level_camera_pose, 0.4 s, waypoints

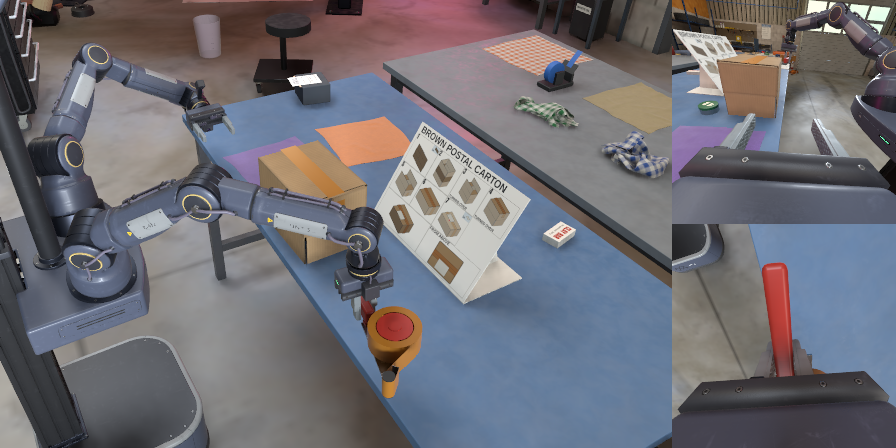R 67 944 924, 4 100 3, 94 -5 35, 22. L -348 928 1645, 51 14 -85, -86 0 -52, 81. Base. Camera 1083, 0 61 79, 100 -1 0
R517736481504600503594495535022 L413732661551514415414500448081 B500500500

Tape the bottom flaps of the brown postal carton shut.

R515737477501600499594500535000
